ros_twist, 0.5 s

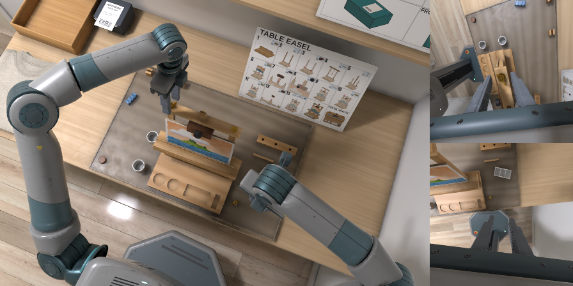R 424 -181 366, 0 0 -100, -20 -98 0, 34. L 578 172 358, -21 -2 -98, 98 0 -21, 44. Camera 235 -135 1455, 25 12 -96, 43 -90 0

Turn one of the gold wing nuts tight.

right_twist: {linear: {x: 0.000, y: -0.001, z: 0.000}, angular: {x: 0.00, y: 0.00, z: 0.00}}
right_gripper: {position: 0.034}
left_twist: {linear: {x: -0.001, y: -0.001, z: 0.001}, angular: {x: 0.25, y: 0.01, z: 1.13}}
left_gripper: {position: 0.044}
